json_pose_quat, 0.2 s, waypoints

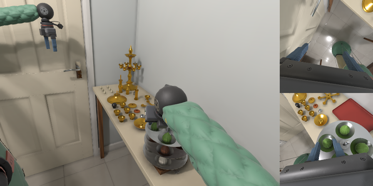R 589 -252 178, 44 46 -77, 73 -69 0, 39. L 511 558 358, 0 0 -100, 0 -100 0, 110. Base. Camera 161 -530 521, 69 60 -40, 68 -73 6
{"right": {"position": [0.589, -0.252, 0.178], "rotation": [0.132, -0.864, -0.373, -0.312], "gripper": 0.039}, "left": {"position": [0.511, 0.558, 0.358], "rotation": [0.001, 1.000, 0.000, -0.001], "gripper": 0.110}, "base": [0.000, 0.000, 0.000]}

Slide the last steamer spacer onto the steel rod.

{"right": {"position": [0.604, -0.234, 0.191], "rotation": [0.147, -0.833, -0.458, -0.272]}, "left": {"position": [0.511, 0.557, 0.359]}}
